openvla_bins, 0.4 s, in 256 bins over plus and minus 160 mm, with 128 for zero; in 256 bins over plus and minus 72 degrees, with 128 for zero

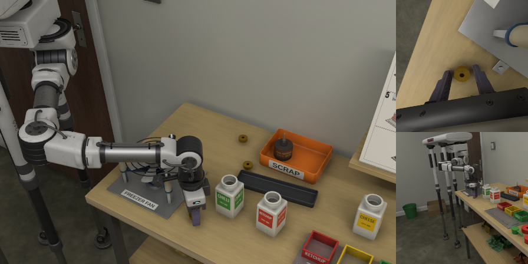R -11 222 1268, 5 77 64, -22 -61 76, 43. Base. Camera 998, -5 -76 -64

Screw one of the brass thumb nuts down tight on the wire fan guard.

127 128 128 129 128 128 0 128 128 128
